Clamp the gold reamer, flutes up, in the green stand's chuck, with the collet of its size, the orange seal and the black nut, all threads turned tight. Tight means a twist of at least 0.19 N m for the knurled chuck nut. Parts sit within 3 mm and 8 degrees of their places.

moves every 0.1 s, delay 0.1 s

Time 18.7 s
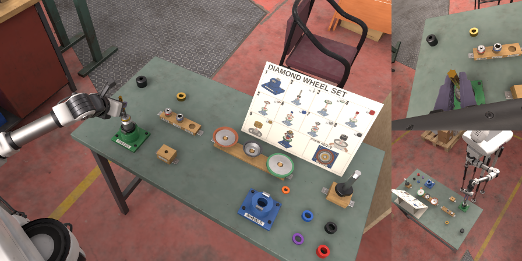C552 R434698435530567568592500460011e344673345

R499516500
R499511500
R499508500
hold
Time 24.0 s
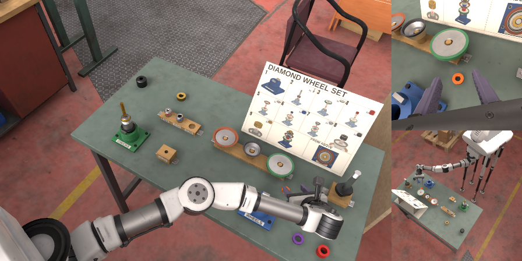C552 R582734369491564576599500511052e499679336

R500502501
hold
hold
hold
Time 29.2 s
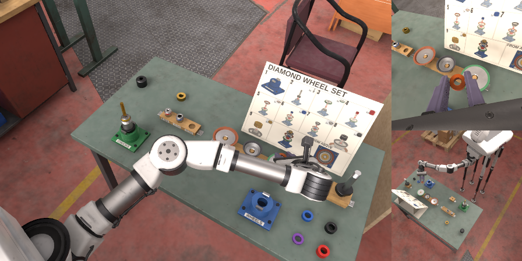C552 R566697381493564577600500509026e484656353

R454472519500501501500
R451478520500501501500
R448484522499501501500
R447489522499501501500
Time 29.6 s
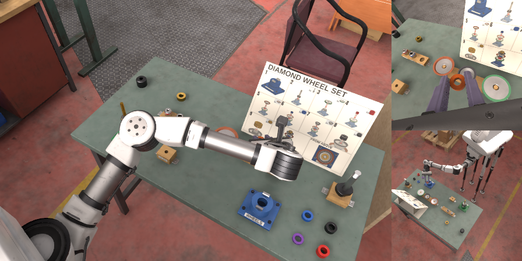C552 R547685388495563577600500507026e465646365

R447494523500502501500
R447498523500502500500
R446502523
R446503522499501501500
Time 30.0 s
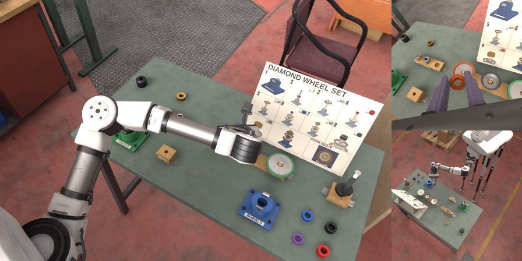C552 R524682398497564577600500504026e442641373

R446504522500502501500
R446504522
R446505523500501500500e441515505
R447504523499502501500e441525505
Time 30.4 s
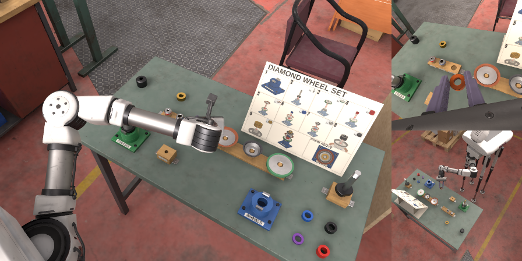C552 R502683406499563577600500501026e417640376

R446505523499502501500
R446504522
R446503521500501500500
R446504522500502500500
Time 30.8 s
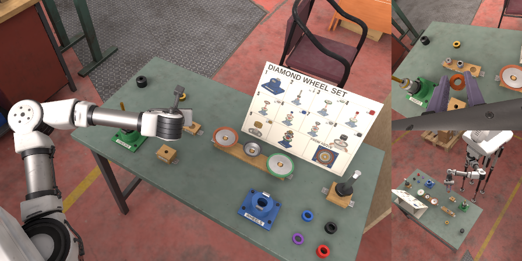C552 R480685416501564577600500499026e393647375

R446504523500502500500
R446504522500502500500
R446503521
R447504522500502500500
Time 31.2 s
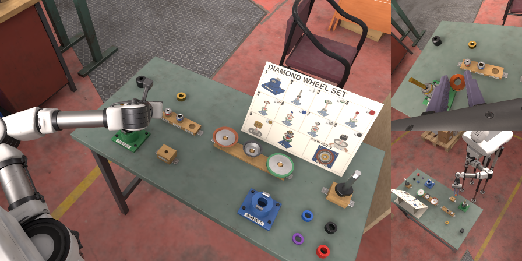C552 R458686424503564577600500496026e370653366

R450506521
R454508519500501501500
R464508514
R475507509
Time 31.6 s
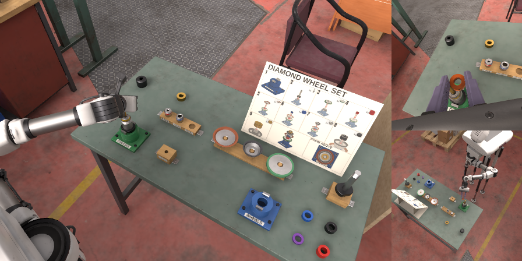C552 R438689433504564577600500494026e354660355

R488505505
R496502502
hold
R499500500
hold
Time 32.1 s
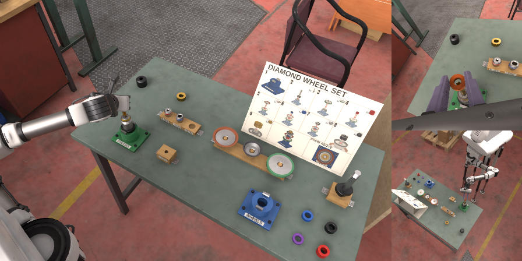C552 R433690434504564577600500494026e350662351

R500500500
hold
R500502500
R500504499499500499500
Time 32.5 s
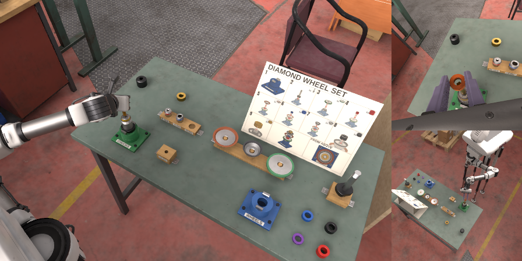C552 R433690434504563577600500494026e350662351

R500505499
R500505500
R500506500
R500507500
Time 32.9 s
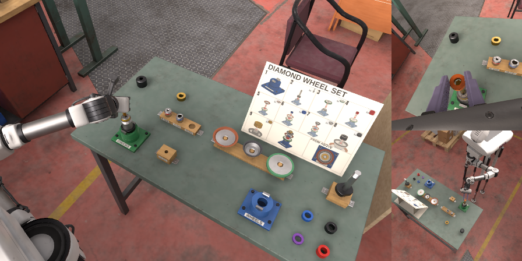C552 R433692434505564577600499494026e350663351

R500512500
R499518500
R499524500
R499527500e498511500
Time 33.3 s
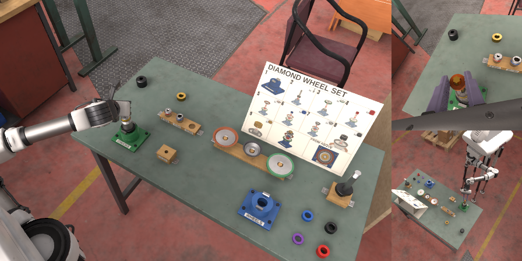C552 R433698434505564577600499494026e349666351

R500526500
R500523500
R500517500
R500512500
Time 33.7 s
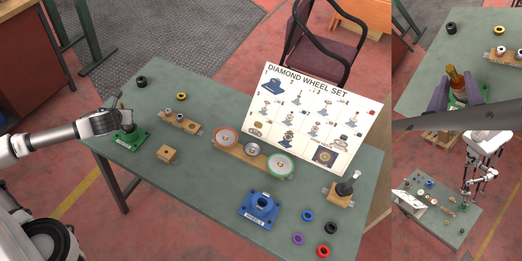C552 R433708434505564577600499494026e349671351

hold
hold
hold
R499500500500500500520
hold
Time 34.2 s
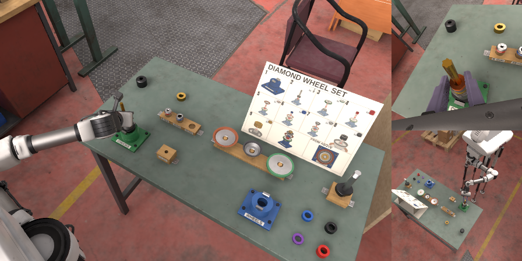C552 R433710434505564577600499494026e349673352

hold
hold
hold
hold
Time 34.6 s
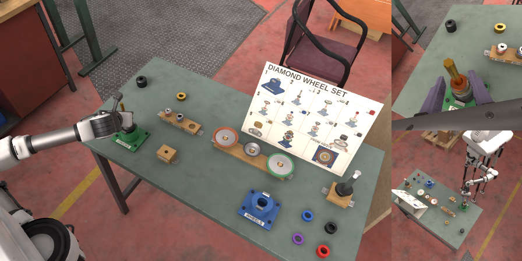C552 R433710434505564577600499494046e348673351

hold
hold
R500492497
R500482494500500500528
R500469491
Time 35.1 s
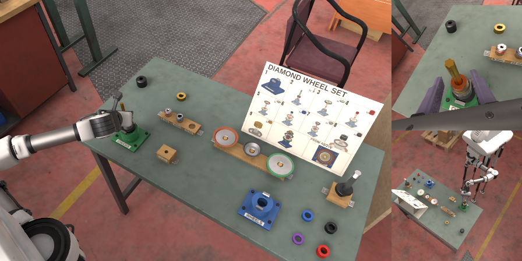C552 R433708434505564577600499494046e348673351

R500461490
R501457491e500474494
R501458493
R500467496
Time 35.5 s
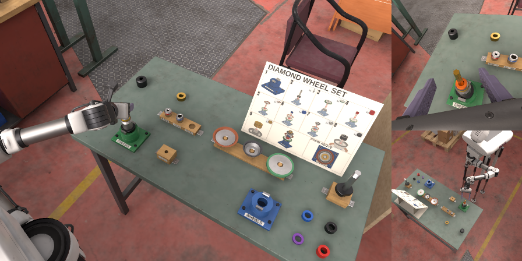C552 R433692430505564577600499494074e348664349

R500479498
R500489500
R500495500
hold
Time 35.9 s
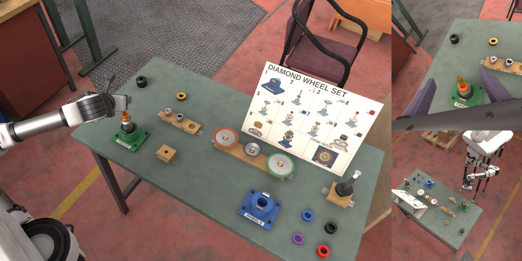C552 R433684429505564577600499494074e349659348

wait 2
B500501500
B500505500
B501510500
B502515500
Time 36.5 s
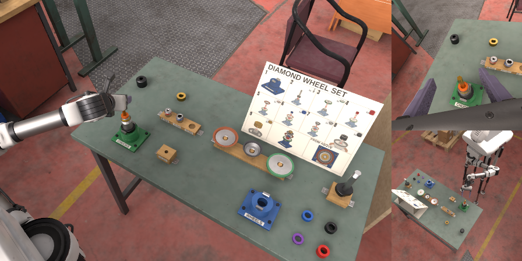C552 R432684429505564577600500494074e348659348

B502519500
B502524500
B503528500
B503532500
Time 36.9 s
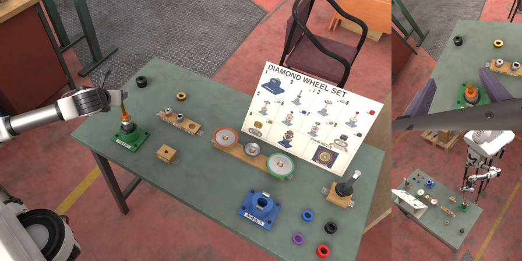C552 R427684435505564577600500494074e343659354

B504536500
B504539500
B504541499
B504543499
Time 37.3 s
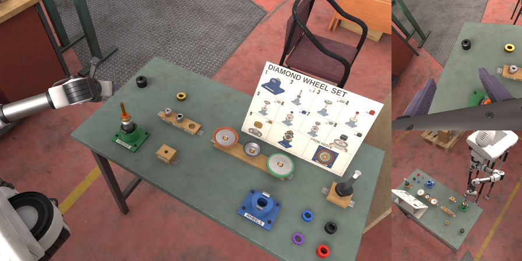C552 R418684446505564577600499494074e334659365

B505544500
B505545500
B505546500
B504546500
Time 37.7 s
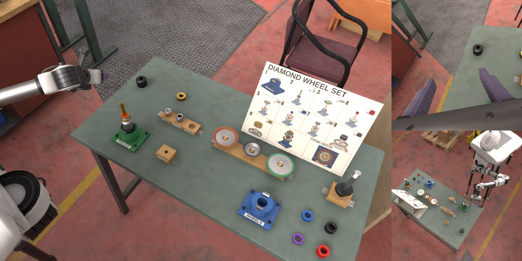C552 R406684460505564577600499494074e322659379

B504544500
B504542500
B505540500
B504538500
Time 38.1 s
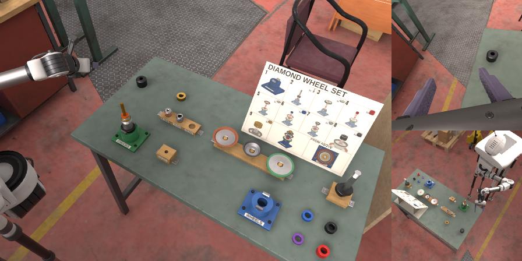C552 R394684474505564577600499494074e310659393

B504535500
B503532500
B503528500
B502523499
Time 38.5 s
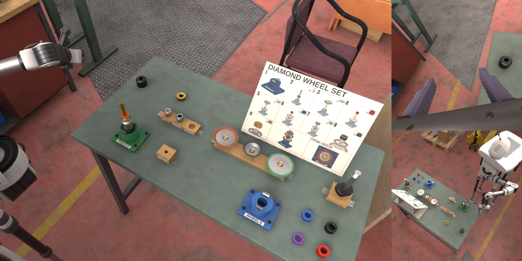C552 R385684486505564577600499494074e301659405

B502518499
B501513500
B501509500
hold
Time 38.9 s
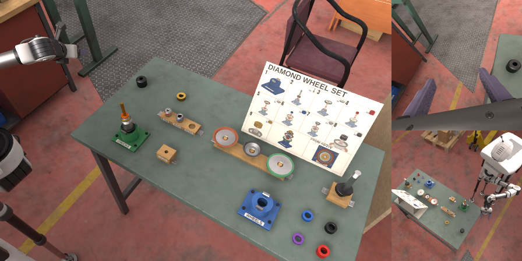C552 R380684492505564577600499494074e296659411

hold
hold
hold
hold
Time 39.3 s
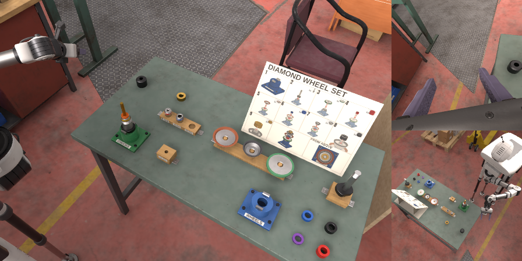C552 R379684492505564577600499494074e295659412

R508506504497495498500
R519512507494490496500
R532520512489485493500
R539526515486480491500
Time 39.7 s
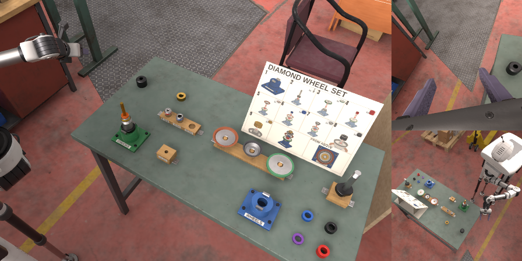C552 R383687494502567574600496500074e299658417

R543528516485477490500
R545529515485477491500
R546529515484477490500
R546529515484477490500
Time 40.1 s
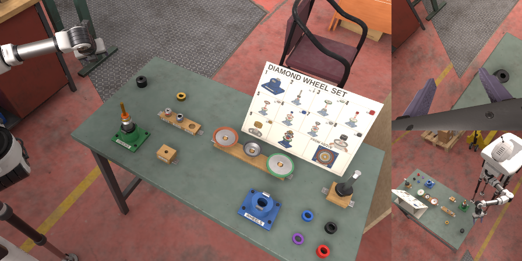C552 R399698500492582557594487532074e321660435

R546528515484477490500
R547528515485477490500
R547529515485477489500
R545531515485477489500
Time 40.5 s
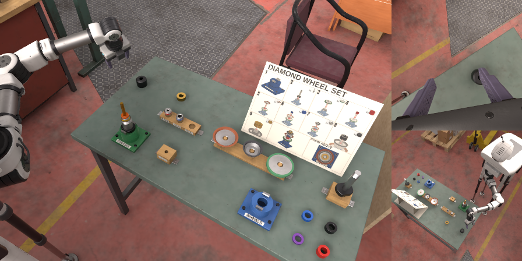C552 R419710507489594532576487564074e347667446

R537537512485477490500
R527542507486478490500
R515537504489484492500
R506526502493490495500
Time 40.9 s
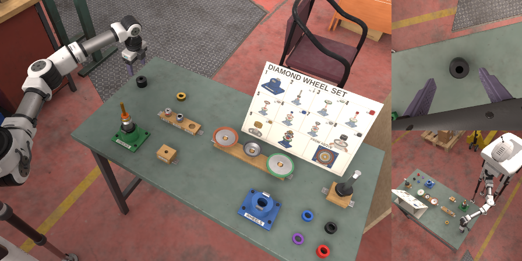C552 R434726511496600507549496587074e369676449

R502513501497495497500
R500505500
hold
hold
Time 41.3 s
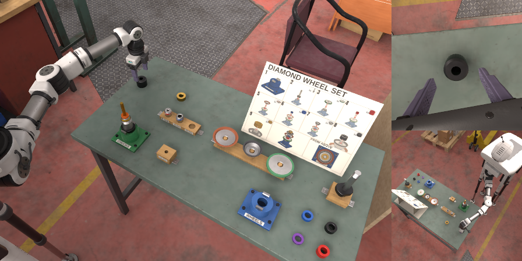C552 R436733511500600500540500592074e372681449

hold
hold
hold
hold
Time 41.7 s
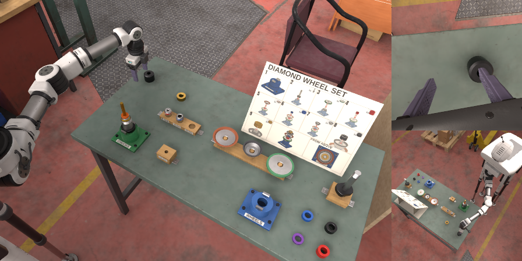C552 R436733511500600500540500592074e372681449

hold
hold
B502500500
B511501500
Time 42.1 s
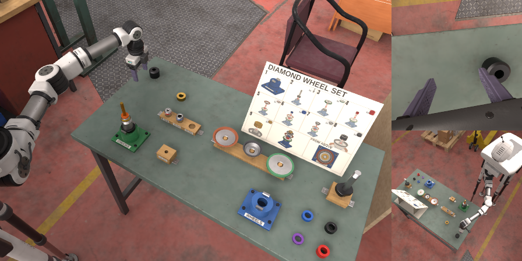C552 R436733512500600500540500592074e372681449

B526503500
B539504499
B542504499
B533503500
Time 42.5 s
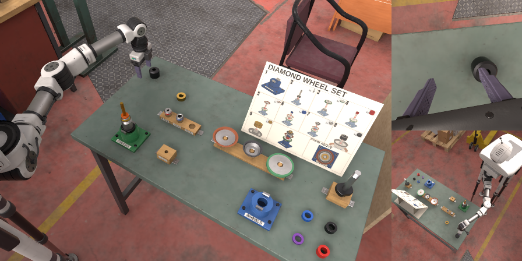C552 R442733518500600500540500592074e378681456

B517502500
hold
hold
hold
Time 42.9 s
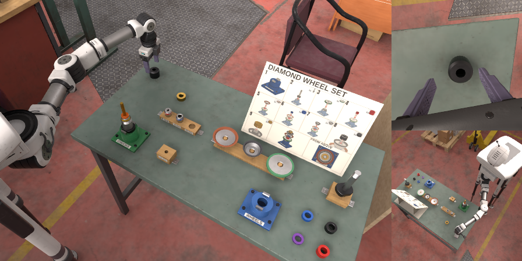C552 R448733526500600500540500591074e384681463

hold
hold
R500500500
hold
hold
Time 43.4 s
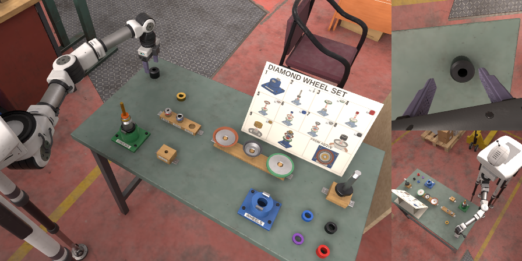C552 R447733525500600500540500591074e383681462

R502506503
R505512506500500500492
R505518506
R504520504
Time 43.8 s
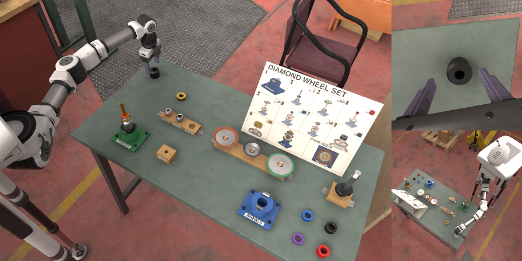C552 R449736527500600500540500591074e386681462

R501518502
R500514501
R500508500
R500504500
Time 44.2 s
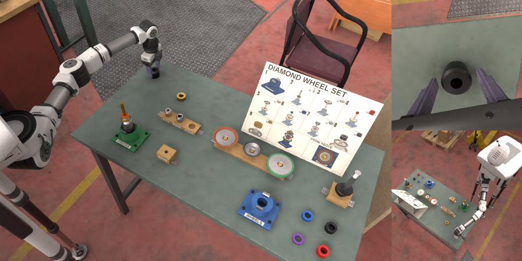C552 R449743528500600500540500591066e388685462

hold
R500500500500500500472
R500500500
hold
hold
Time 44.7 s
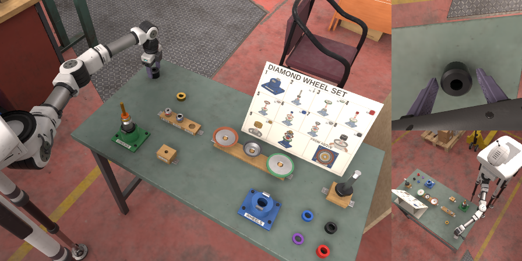C552 R449744528500600500540500591066e388685462

hold
hold
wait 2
R500489500500501500500
R500476497500503500500
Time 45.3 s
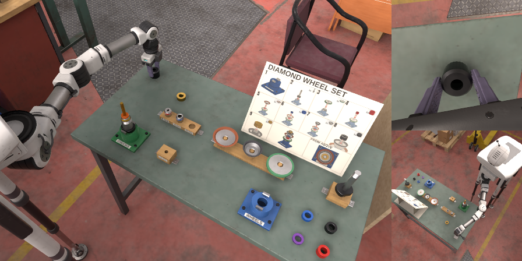C552 R449744527500600500541500591049e388685462

R498462487500505500500
R495457476500506501500
R493460464500506500500
R493468454499506500500
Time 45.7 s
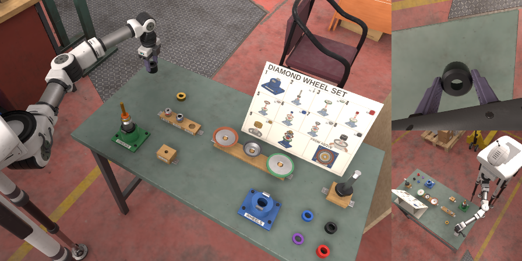C552 R448728521500600501547500588049e382679463

R492473449499507500500
R492472448499507500500e467483497
R491472449499507500500e468470494
R491472448499506501500e474468493
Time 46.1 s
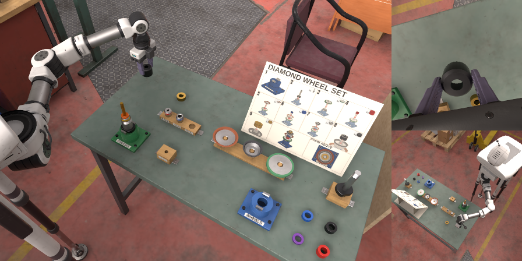C552 R445716501500600501555499583049e367675462

R491473448499506501500e477472492
R492472448499506500500e477467489
R492472448499507500500e481469489
R492472447499507500500
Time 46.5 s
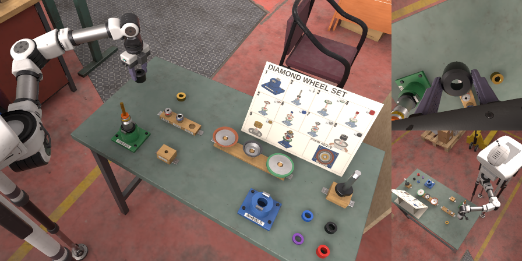C552 R441705479500600501562499578049e356661459

R492472448499507500500
R492472448499506500500
R492472448499506500500
R492472448499506500500
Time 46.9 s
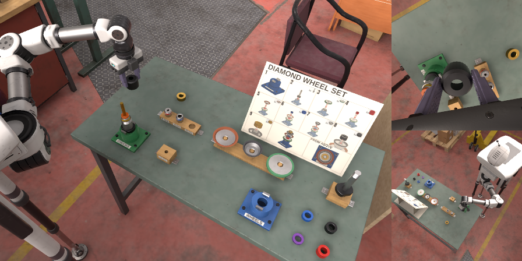C552 R438694458500600501569499572049e350653455

R492474448499507500500
R492479449499507500500
R494499460499507500500e500500500
R496519474499507501500
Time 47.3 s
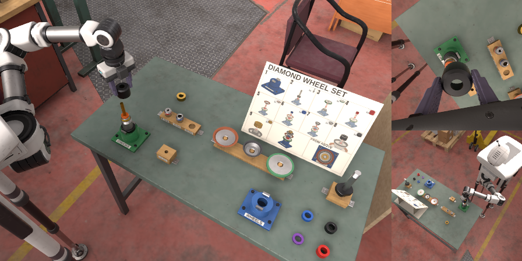C552 R434685438500600501576499565049e348646452

R498527488499506501500
R499523496499504500500
R500513499
R500505500
